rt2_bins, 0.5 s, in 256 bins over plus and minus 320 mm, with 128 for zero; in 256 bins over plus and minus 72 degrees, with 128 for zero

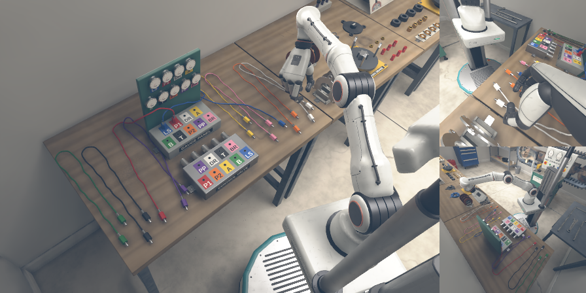R 631 -90 57, -24 -30 -92, -57 81 -12, 20, tips 24 38 154, 24 96 157, 9 62 105, -14 57 94, -30 56 84. Base. Camera -175 574 1059, 54 -21 -82, -30 -95 5

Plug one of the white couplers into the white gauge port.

0 128 124 124 126 131 127 217 128 128 128 128 128 128 128 128 128 128 128 128 128 128 128 128 128 128
